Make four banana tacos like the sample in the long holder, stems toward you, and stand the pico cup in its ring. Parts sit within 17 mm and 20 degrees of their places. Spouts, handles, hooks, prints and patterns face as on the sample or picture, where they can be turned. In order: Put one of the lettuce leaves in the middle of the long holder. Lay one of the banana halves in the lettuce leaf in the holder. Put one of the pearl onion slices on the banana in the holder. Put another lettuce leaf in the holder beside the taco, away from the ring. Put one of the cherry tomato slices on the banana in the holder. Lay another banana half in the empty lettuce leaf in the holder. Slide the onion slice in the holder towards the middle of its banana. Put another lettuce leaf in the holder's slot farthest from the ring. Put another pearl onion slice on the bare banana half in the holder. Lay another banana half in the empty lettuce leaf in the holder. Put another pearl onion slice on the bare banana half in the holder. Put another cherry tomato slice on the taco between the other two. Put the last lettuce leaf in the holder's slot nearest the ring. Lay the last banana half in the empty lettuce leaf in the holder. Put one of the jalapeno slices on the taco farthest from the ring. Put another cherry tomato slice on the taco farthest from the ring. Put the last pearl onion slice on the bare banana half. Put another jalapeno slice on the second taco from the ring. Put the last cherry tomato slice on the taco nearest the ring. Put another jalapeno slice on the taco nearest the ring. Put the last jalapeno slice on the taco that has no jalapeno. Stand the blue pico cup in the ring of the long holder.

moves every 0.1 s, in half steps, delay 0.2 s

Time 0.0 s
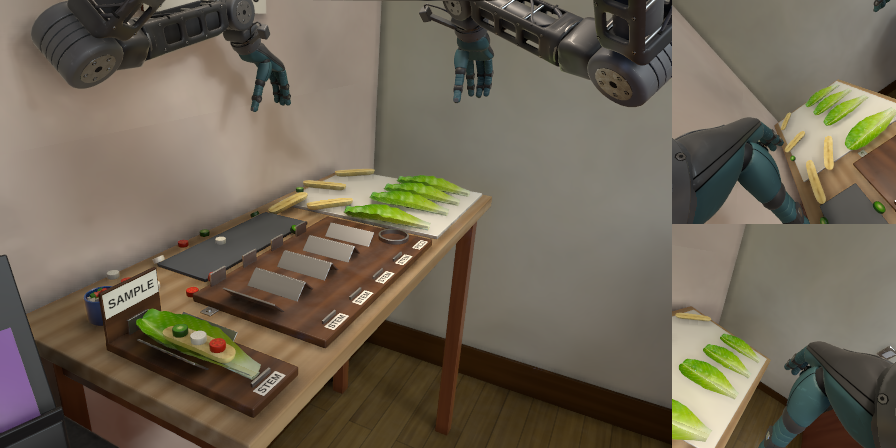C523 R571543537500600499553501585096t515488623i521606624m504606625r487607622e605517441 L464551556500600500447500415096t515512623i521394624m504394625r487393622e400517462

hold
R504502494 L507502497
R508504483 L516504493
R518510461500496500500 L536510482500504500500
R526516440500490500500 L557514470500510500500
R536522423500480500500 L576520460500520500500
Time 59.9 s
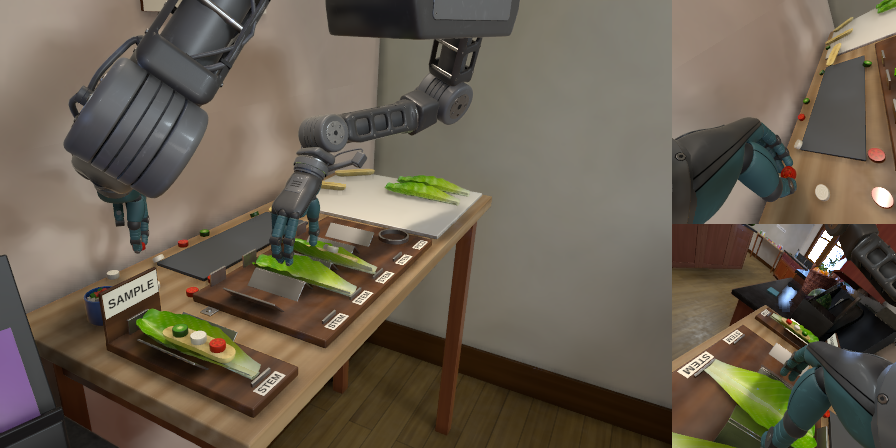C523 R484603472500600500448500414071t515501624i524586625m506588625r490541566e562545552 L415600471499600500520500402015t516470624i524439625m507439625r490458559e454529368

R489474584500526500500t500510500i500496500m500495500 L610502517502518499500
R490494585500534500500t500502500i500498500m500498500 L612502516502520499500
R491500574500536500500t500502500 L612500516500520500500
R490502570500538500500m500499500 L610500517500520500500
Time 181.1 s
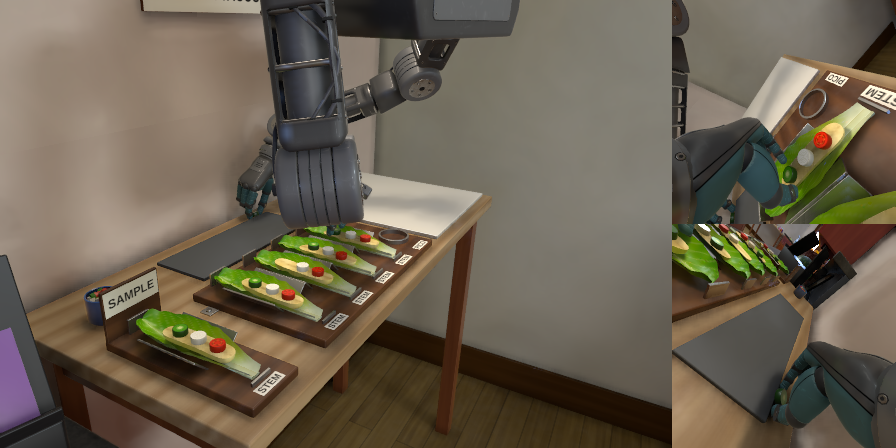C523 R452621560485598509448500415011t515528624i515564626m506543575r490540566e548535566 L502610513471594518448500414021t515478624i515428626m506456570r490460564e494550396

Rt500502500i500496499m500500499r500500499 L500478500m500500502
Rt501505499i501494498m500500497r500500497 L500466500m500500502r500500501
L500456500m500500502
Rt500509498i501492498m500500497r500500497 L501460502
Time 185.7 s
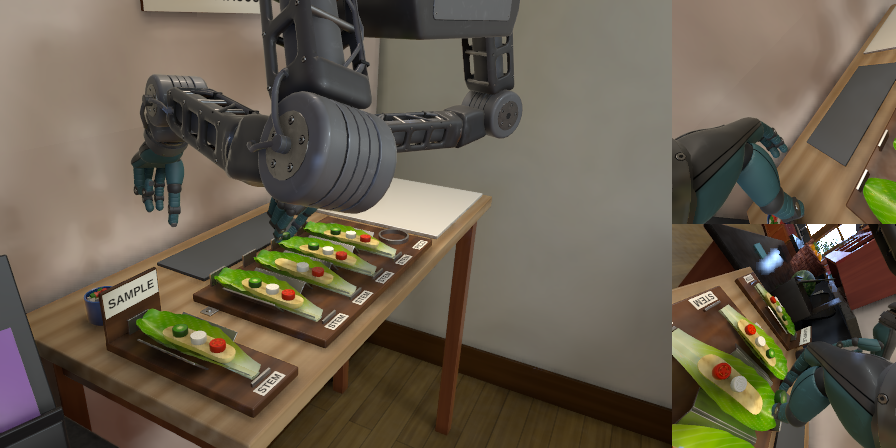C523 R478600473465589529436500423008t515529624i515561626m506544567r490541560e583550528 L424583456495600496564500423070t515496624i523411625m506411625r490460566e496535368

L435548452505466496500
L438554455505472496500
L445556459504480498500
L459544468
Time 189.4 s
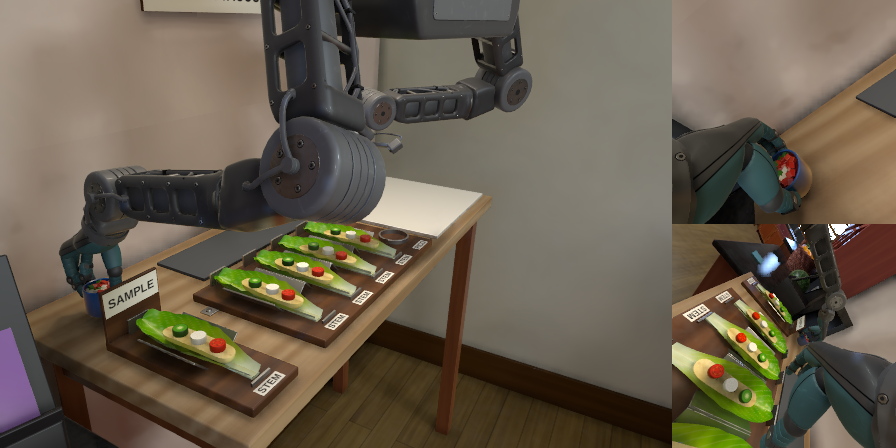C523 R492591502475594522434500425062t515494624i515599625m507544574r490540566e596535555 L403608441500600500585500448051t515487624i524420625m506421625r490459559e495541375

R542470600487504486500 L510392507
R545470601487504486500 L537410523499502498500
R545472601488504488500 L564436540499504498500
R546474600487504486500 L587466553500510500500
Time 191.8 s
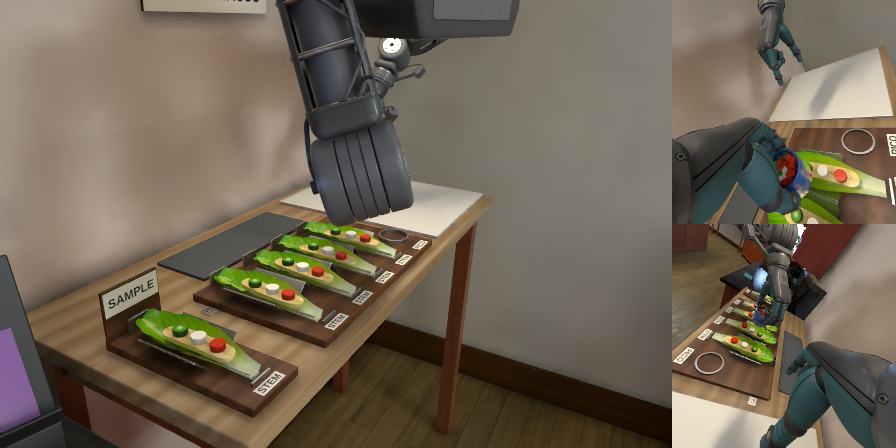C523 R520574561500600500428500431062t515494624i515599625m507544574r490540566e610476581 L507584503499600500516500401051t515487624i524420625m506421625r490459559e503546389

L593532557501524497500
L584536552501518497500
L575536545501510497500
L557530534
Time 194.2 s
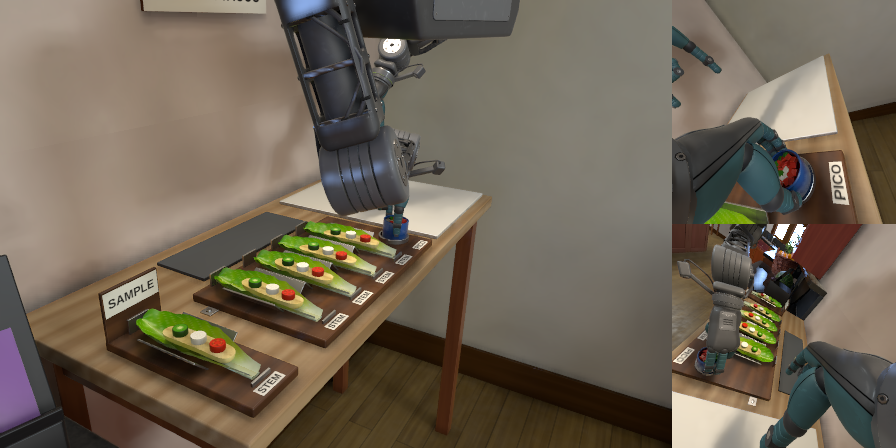C523 R520574561500600500428500431062t515494624i515599625m507544574r490540566e610476581 L534611520500600500498500400052t516488625i524420626m506421625r490459559e508550409

Lt500506500i500493500m500492500r500501503
Li500495500m500495500r500501505
Lr500501505
Lr500500504
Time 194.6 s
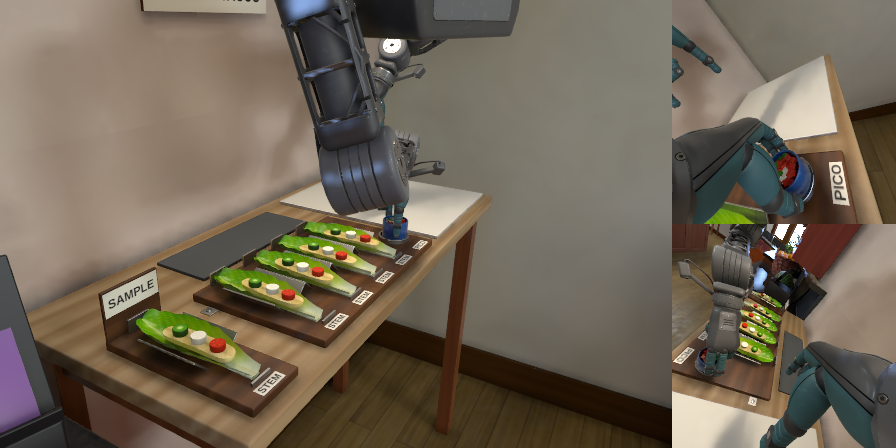C523 R520574562500600500428500431062t515494624i515599625m507544574r490540566e610476581 L534611520500600500498500400065t516493625i524413626m506413625r490460562e508550409

L500496500
L500490500t499500500
L500482500
L501472497
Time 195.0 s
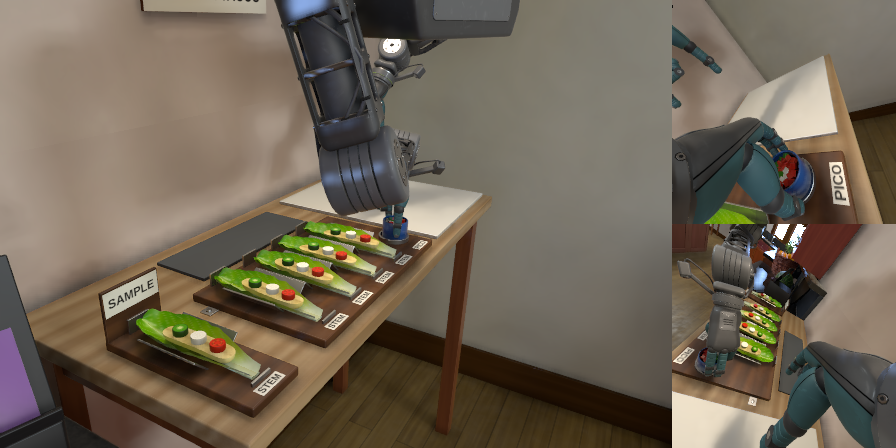C523 R520574561500600500428500431062t515494624i515599625m507544574r490540566e610476581 L534610520500600500498500400066t515494624i524413626m506413625r490460566e508550409

L499450494
L501428487t500506500i500493500m500493500
L500416471500504500500t500512500i500488500m500488500
L502412455500508500500
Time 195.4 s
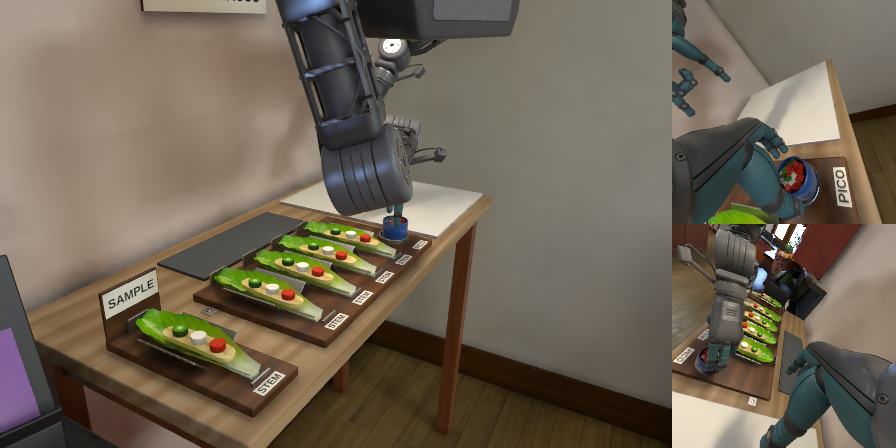C523 R520574562500600500428500431062t515494624i515599625m507544574r490540566e610476581 L534601518500600500498500400068t515495625i524411626m506412625r490460566e509549407

L503418437498512501500
L503424429498514501500e479492444
L501434429500514500500e476490447
L501444438500512500500
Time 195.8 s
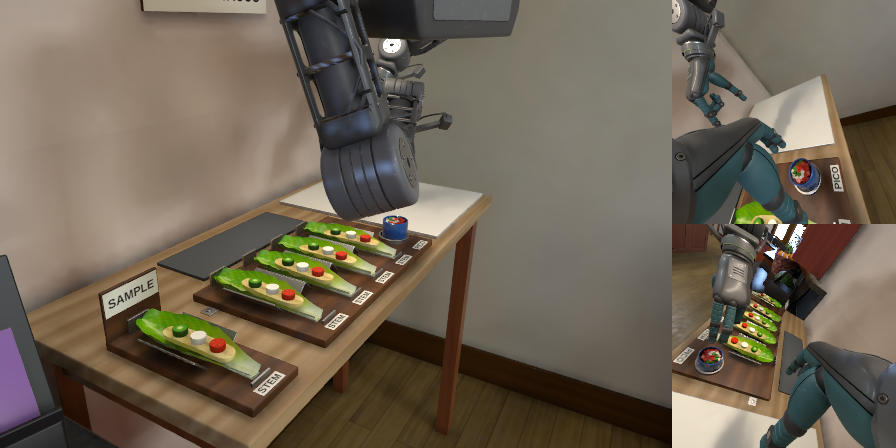C523 R520574561500600500428500431062t515494624i515599625m507544574r490540566e610476581 L535583507500600500490500401090t515506624i524401626m506401625r490460566e507547396

L502460455498508501500
L501474473498504501500
L500488489
L500496496
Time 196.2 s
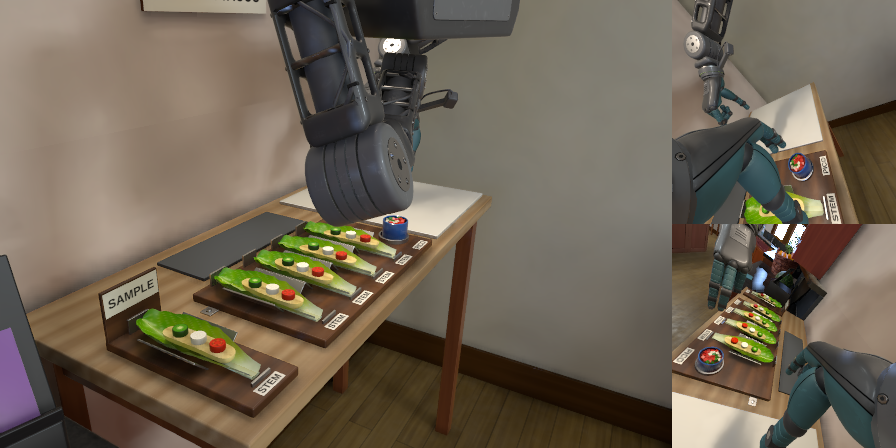C523 R520574561500600500428500431062t515494624i515599625m507544574r490540566e610476581 L535574497500600500484500401090t515506624i524401626m506401625r490460566e505545389

hold
hold
hold
hold
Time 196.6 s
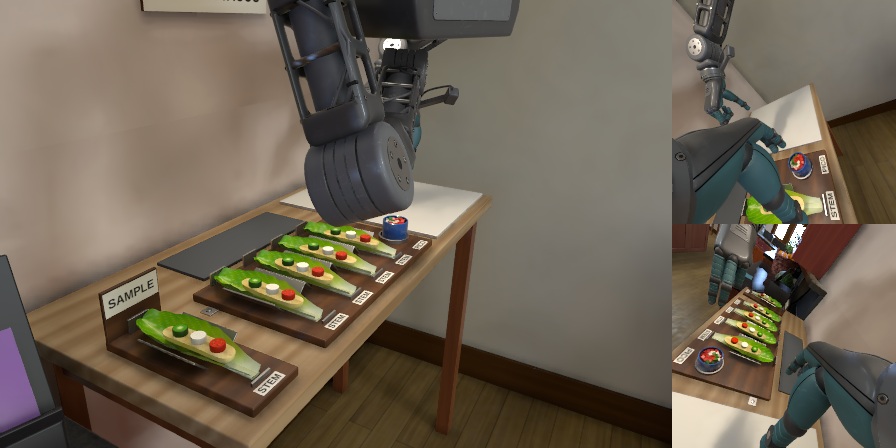C523 R520574561500600500428500431062t515494624i515599625m507544574r490540566e610476581 L535574496500600500484500401090t515506624i524401626m506401625r490460566e505545388

hold
hold
hold
hold
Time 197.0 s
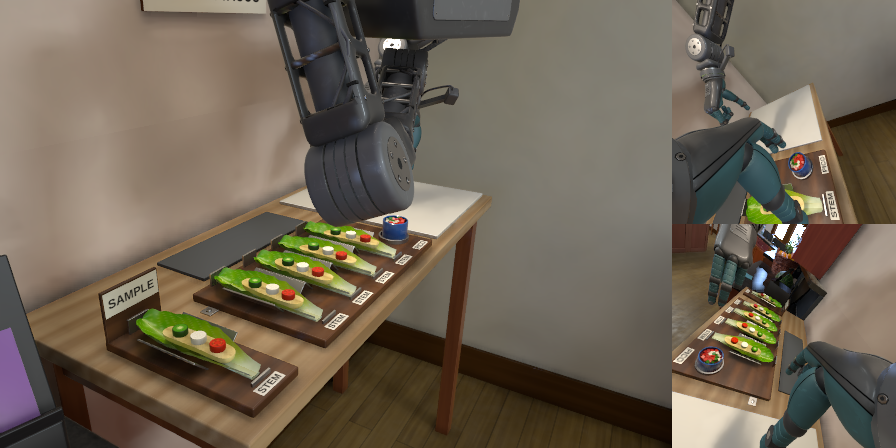C523 R520574561500600500428500431062t515494624i515599625m507544574r490540566e610476581 L535574496500600500484500401090t515506624i524401626m506401625r490460566e505545388

done
